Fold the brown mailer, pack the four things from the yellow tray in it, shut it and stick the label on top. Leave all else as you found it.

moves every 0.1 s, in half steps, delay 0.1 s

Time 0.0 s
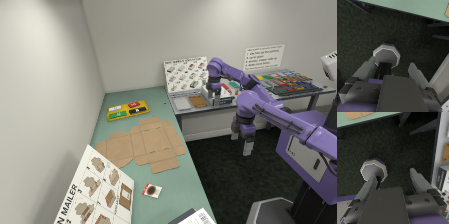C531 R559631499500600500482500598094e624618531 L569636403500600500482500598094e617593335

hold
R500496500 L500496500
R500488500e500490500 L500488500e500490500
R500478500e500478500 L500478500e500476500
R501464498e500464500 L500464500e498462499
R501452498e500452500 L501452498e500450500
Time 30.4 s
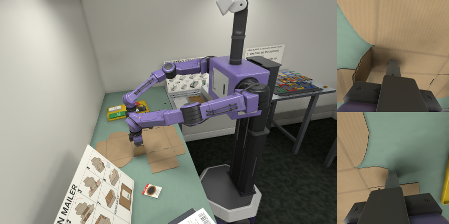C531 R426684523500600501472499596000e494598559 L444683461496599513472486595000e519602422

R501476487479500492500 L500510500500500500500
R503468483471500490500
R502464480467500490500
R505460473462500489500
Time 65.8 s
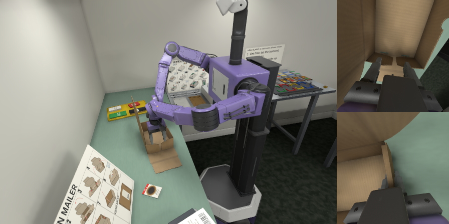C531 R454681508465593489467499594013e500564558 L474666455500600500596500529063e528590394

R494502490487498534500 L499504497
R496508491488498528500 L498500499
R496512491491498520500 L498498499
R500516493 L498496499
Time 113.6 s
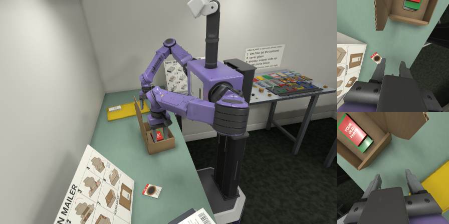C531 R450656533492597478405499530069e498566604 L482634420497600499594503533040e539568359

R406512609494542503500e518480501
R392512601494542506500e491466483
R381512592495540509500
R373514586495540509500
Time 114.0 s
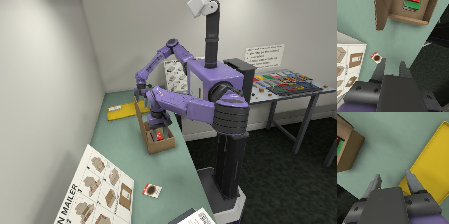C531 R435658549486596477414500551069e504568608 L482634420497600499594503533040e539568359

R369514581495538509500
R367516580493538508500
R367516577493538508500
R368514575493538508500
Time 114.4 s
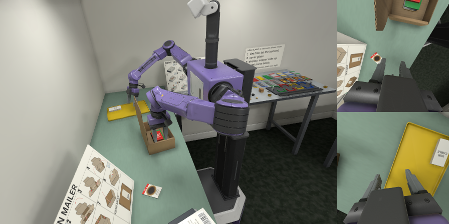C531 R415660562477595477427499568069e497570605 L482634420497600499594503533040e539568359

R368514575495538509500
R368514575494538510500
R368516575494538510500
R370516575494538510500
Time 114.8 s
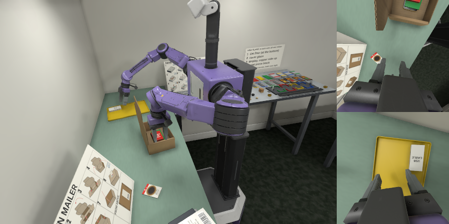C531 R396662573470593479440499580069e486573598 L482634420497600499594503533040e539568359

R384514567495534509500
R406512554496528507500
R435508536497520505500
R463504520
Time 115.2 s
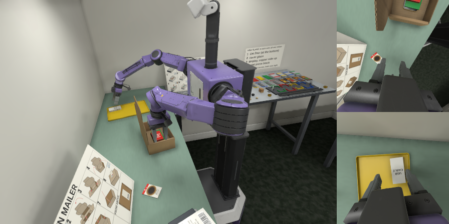C531 R377665584463591483456499590069e475581589 L481634420497600499594503533040e539568359

hold
hold
hold
hold
R497522501500500500491
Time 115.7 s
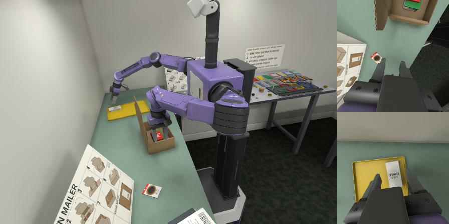C531 R373665586461591484461500592069e472585586 L482634420497600499594503533040e539568359

R496544502
R496564502
R495570504
R496568502
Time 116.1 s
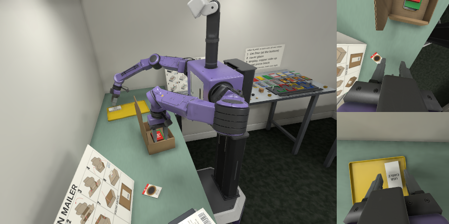C531 R372670586461591484461500592060e470588584 L482634420497600499594503533040e539568359

R499560502
R500540500
R500522500
hold
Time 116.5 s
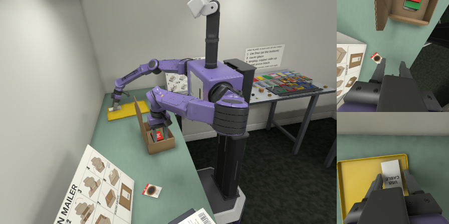C531 R372679587461591484461500592060e469596581 L481634420497600499594503533040e539568359

hold
hold
hold
R500500500500500500497
hold
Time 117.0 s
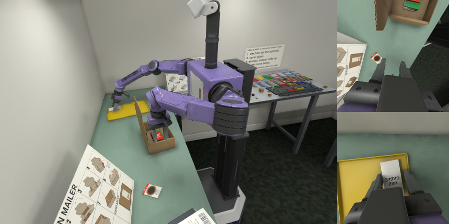C531 R372681587461591484461500592060e468597580 L481634420497600499594503533040e539568359

R500500500500500500497
hold
R502500501500500500497
hold
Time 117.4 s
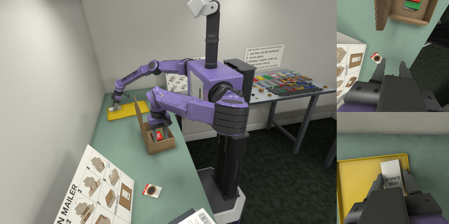C531 R372681587461591484461500592055e468597580 L481634420497600499594503533040e539568359

R502500501500500500497
hold
R500500500500500500497
hold
R500488500
R500468500
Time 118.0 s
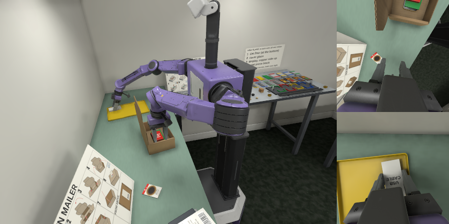C531 R372681587461591484461500592049e468597581 L482634420497600499594503533040e539568359

R509438493500500500497
R525412485500498500500e530416548
R553410469501490498500e551402563
R584430452503476495500e566412569
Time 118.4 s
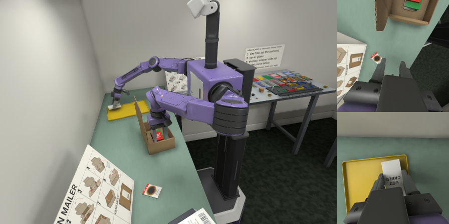C531 R372676586461591484461500592049e470590584 L481634420497600499594503533040e539568359

R609454437506466494500
R626472428507460492500
R634480421508460491500
R638482419506460490500
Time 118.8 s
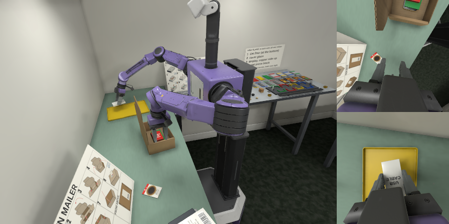C531 R387664578465592481448498585049e481576595 L482634420497600499594503533040e539568359

R638482419506460490500e574476548
R637484421505460491500
R637484421507460492500
R636484422507460492500
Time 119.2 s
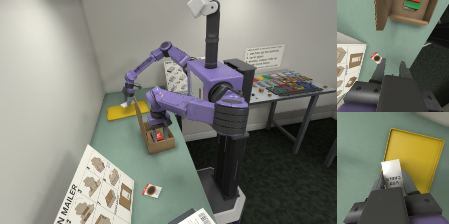C531 R406662567473594478433498574049e493571603 L482634420497600499594503533040e539568359

R637482421508460491500
R635484417508460491500
R629484411508458491500e518446485
R621488402505456491500
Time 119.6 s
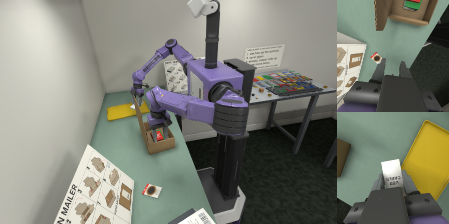C531 R430659553482596477417498556049e502567607 L482634420497600499594503533040e539568359

R608490392500454493500
R595492377495452497500
R581494367489450498500e453496473
R567496358488448500500e434500459
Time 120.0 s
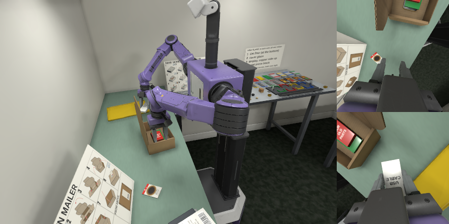C531 R446657539490597476407500537049e501560603 L482634420497600499594503533040e539568359

R557498355487448499500
R553498350487448499500
R551498349485448498500
R553498348485446498500
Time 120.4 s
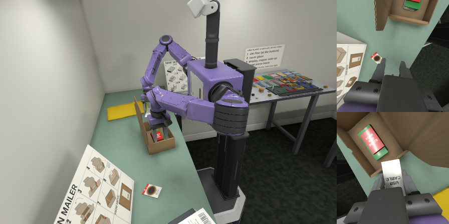C531 R458656514499595468400501507049e490559595 L482634420497600499594503533040e539568359

R550502351484448500500e416514406
R548508359484448500500
R540534384487458499500
R529570419
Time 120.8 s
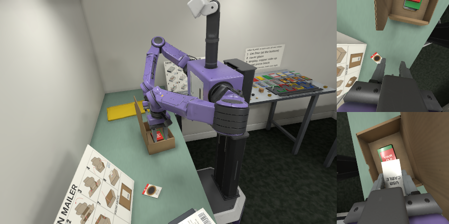C531 R464656493508593463402501481049e476559579 L482634420497600499594503533040e539568359

R517590455
R509584477496496500500
R505566491
R501548498
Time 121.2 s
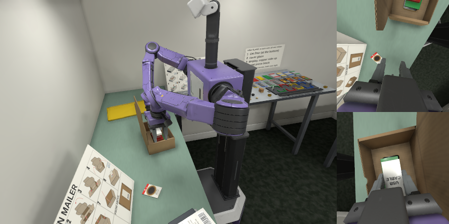C531 R469668481514591461406500467049e468564567 L481634420497600499594503533040e539568359

R500532500
hold
R500508500
hold
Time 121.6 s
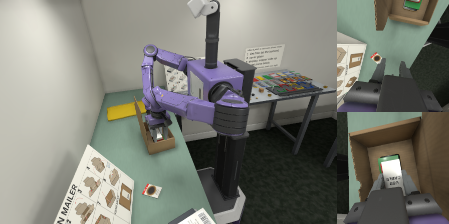C531 R469674480514591460406500467049e466567564 L481634420497600499594503533040e539568359

hold
R502502501500500500512 L484496504502500504528
R502500501 L463490508505500508500
R500484500e505498512 L431482515508502514500
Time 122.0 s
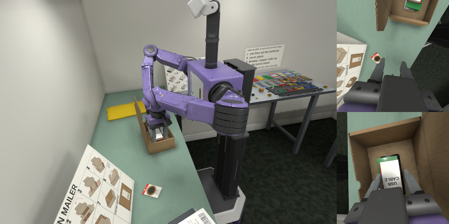C531 R469674480514591460406500467061e466567564 L480634420496600500594504533060e539568359

R500460500e512488523 L404476520511502520500
R498424503 L385470525514504527500
R497396510502500501500 L377470527517504531500
R492386533510500503500 L389492527514504527500
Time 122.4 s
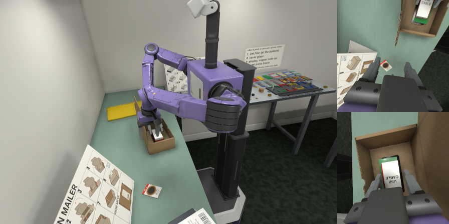C531 R469667481513591460406500467061e467566567 L466630423485599506594512533068e534567361

R484388558519498507500 L409518528513502521500e458518512
R476398584530498508500 L442538524e461524512
R471406601533500510500 L468544518
R466408610538500511500e571454553 L488534512
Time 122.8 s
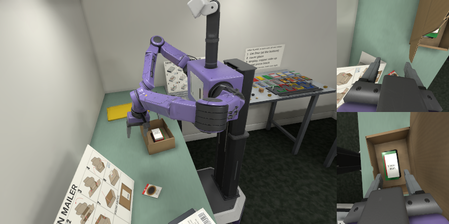C531 R466650490510595470406499467061e476556576 L452633427475596512593520533068e527568364

R465410614539500513500 L497520505501500503500
R460414611541500513500 L501508503
R452422602541500513500
R426436575530500508500
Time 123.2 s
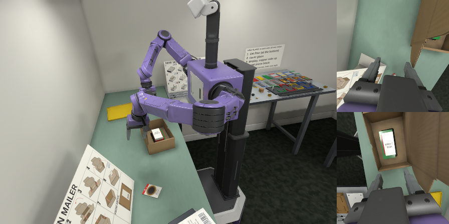C531 R460636508503599489406499467061e487549584 L451636429474596513592521533068e525570364

R405454544
R395474496e465496454
R409490453504500500500e446496426
R448502411e444490407
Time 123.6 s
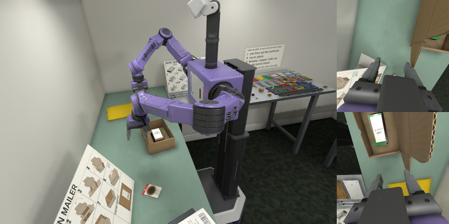C531 R446628513500600499406500467061e489546582 L451636429474596513592521533068e525570364

R490508383e452486395
R520510368e462484392
R534510367e471486392
R532510387e479492409
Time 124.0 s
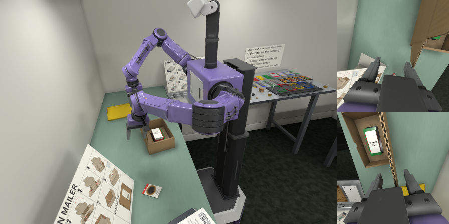C531 R443629499500600501406501467061e481544566 L451636428474596513592521533068e525570364

R526508413
R515506446
hold
hold
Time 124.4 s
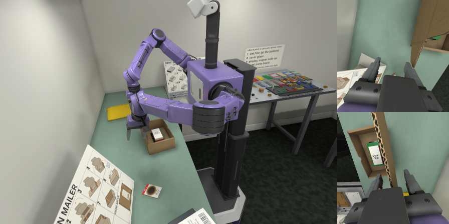C531 R447630483500600501406500467061e478543554 L451636428474596513592521533068e525570364

R502500497
hold
hold
R501500498500500500460
R499500497500500500460
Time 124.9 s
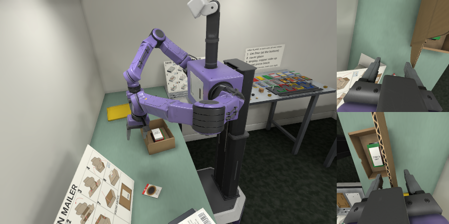C531 R447630482500600500406500467061e478543553 L451636429474596513592521533068e525570364

R498498499500500500460
R498498499500500500471
hold
R500500500 L503500499
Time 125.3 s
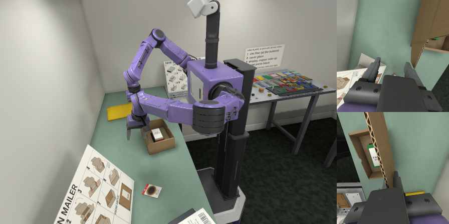C531 R447630481500600500406500467008e478543552 L451636429474596513592521533068e525570364

R500502500 L517502503504500500500
R500504500 L532506509510502499500
L541510517517502498500
L544514524524504498500
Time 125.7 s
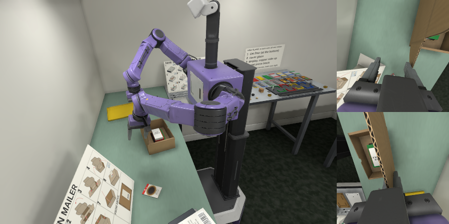C531 R447630481500600500406500467006e478543552 L453636429474595515592520533068e527571363

L544518533532504498500
R500504500 L540522542537506496500
L534522553542506495500
L526520562546504497500
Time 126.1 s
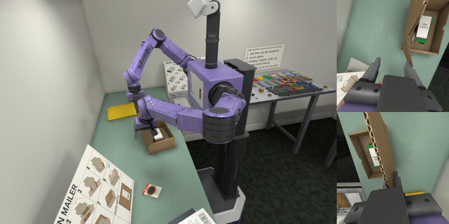C531 R447630481500600500406500466006e478543552 L460639434475592530593514534067e532575359

L516518567546502497500
L503518569544502496500
L491514567541502501500
L482510562538502506500e482540503
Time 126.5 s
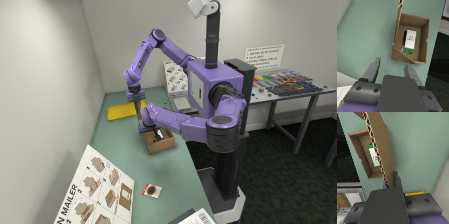C531 R447630481500600500406500466006e478543552 L463641442478584549594505534068e534581357

L475506550534500509500e485538503
L473502542529500510500e487534502
L473500535523498509500e486526504
L477500528517498507500
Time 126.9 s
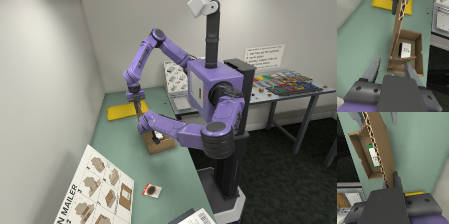C531 R447630481500600500406500466006e478543552 L460643452477570567594500533068e531587358

L483500520
hold
hold
L497500501
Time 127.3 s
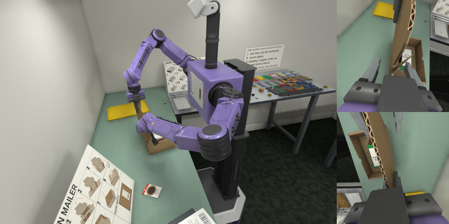C531 R447630481500600500406500466006e478543552 L458643456474565572594500534068e529589358

hold
hold
L498500499500500500460
L498500499500500500460
L498500499501500498460
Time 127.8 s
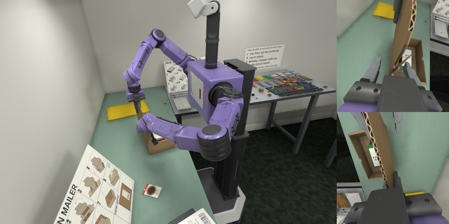C531 R447630481500600500406500466006e478543552 L457643456474564572594501533048e529589358

L498500499500500500474
hold
L499500502500498500500
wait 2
L499502502
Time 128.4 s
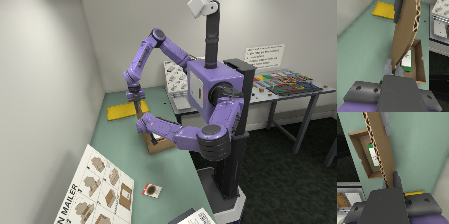C531 R447630481500600500406500466007e478543552 L457643456475564572594500533009e529589359

L499504502
L499506502
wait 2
R498504499500502500540
R497504501500502500540
R497504501500500500540
R499502502500500500522
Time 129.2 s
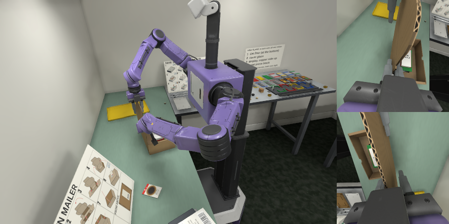C531 R447631481500600500406500466046e478543552 L457643456475564572594500533009e529589359

hold
R500500500
R498500503
R492498518
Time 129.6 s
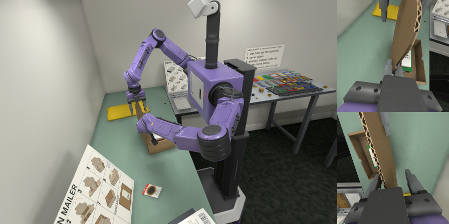C531 R447631481500600500406500466068e478543552 L457643456475564572594500533009e529589359

R484496539
R474492573
R464490602
R455486620e518514599
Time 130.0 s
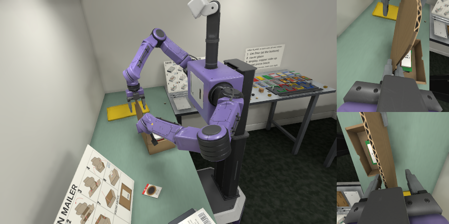C531 R445630488500600500406500466068e479543556 L457643456475564573594500533009e529589359

R448488625497500501500e519524602
R437494602487498506500e516536600
R425502572474498513500e512548593
R417508542464498518500e508560586
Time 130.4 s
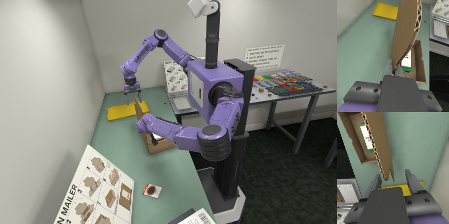C531 R436628506498600496406497466068e482546572 L457643456475564573594500533009e529589358

R416514525461498519500
R431532515469498517500
R454548510480498511500
R489546510486498504500
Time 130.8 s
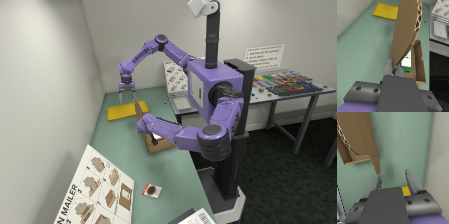C531 R424631511490597477407482467068e482556585 L457643456475564573594500533009e529589358

R519534511489498496500
R540524512485498489500
R549520511480496483500
R555520502476496477500
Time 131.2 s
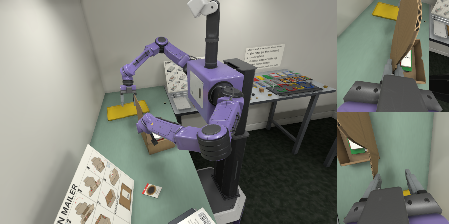C531 R425636512491595471407481467068e483561589 L457643456475564573594500533009e529589358

R557522494474494473500
R558522481471494471500
R558522469467494469500
R555520458467496469500
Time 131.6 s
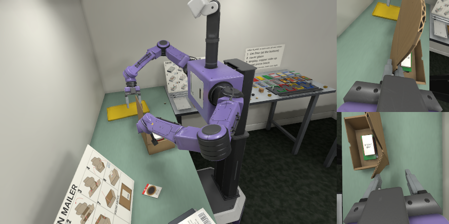C531 R435640511506589456406490467068e485567595 L457643456475564572594500533009e529589358

R549518448467498469500
R536514442469498475500
R526510441468500479500
R513506443469500486500
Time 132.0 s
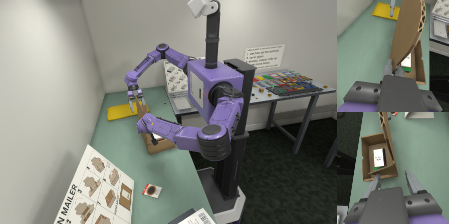C531 R443643503520578441406499466068e484573596 L457643456475564572594500533009e529589358

R505502447471500490500
R500502456477500491500
R500502465482502494500
R498500476489502496500
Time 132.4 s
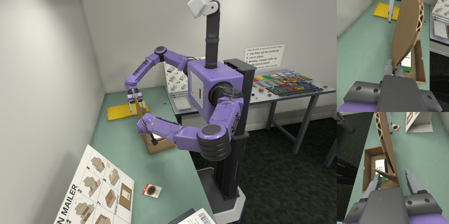C531 R444643495525567430406500466068e481577595 L457643456474564572594500533009e529589359

hold
hold
hold
L500504500
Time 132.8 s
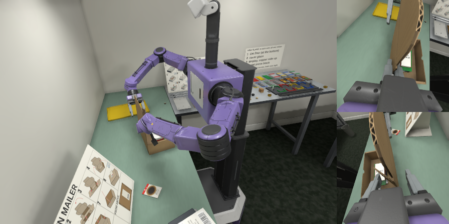C531 R444643493526564428406500466068e479578594 L457643456474564572594500533009e529589359

hold
R500502500500500500460
R500502500500500500460
R500502500500500500460
R498500499500500500476
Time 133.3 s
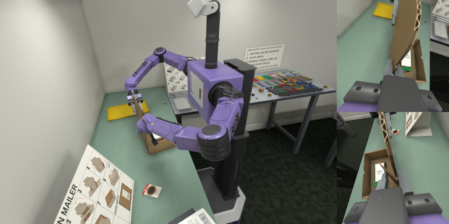C531 R444643493526564428406500466031e479578594 L457643456474564572594500534008e529589358

hold
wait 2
R501500498500502500497
R501502498
R499504497
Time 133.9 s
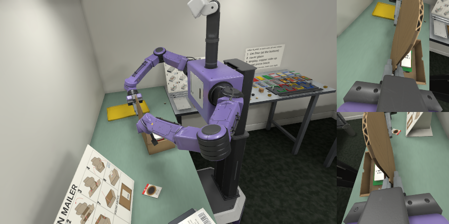C531 R444643493527564428406500465009e479578594 L457643456475564573594500533009e529589359

hold
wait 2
L498504499500498500540
L498504499500498500540
L498504499500498500534
